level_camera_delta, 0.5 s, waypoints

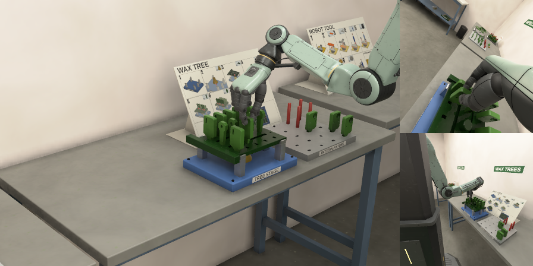R 160 690 1804, -4 100 -4, -77 -6 -63, 2, tips 20 42 148, 22 71 150, 8 54 75, -13 52 68. Base. Camera 863, 1 38 93, 100 -2 0

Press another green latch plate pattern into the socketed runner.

R501508500500501501498t501508498i501491497m500499501r500499500 B500500500
